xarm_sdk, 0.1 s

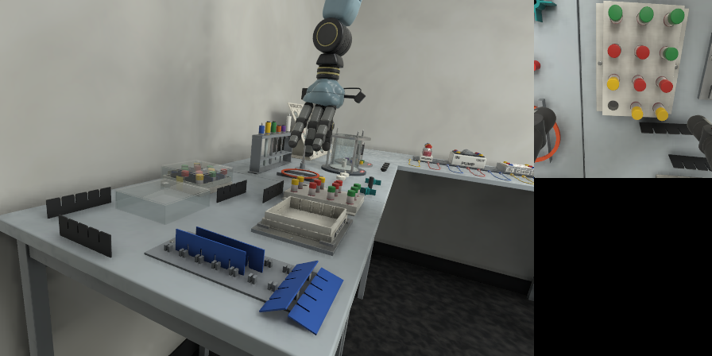R 579 -191 143, 0 1 -100, 0 100 1, 140, tips 0 -83 176, 30 124 158, 0 80 179, -30 124 158. Camera 352 608 235, 41 -88 -23, -89 -44 9
arm.set_servo_cartesian([578.9, -190.9, 143.2, 179.4, -0.3, -179.7])
arm.set_gripper_position(782)
arm.move_thumb(0.0, -83.2, 176.1)
arm.move_index(30.3, 123.8, 157.8)
arm.move_middle(0.0, 80.1, 178.9)
arm.move_ring(-30.3, 123.8, 157.8)

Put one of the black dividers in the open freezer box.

arm.set_servo_cartesian([611.7, -136.1, 117.1, 179.0, -0.2, -179.7])
arm.set_gripper_position(765)
arm.move_thumb(0.0, -80.2, 177.1)
arm.move_index(30.3, 123.8, 156.8)
arm.move_middle(0.0, 77.1, 179.8)
arm.move_ring(-30.3, 123.8, 156.8)
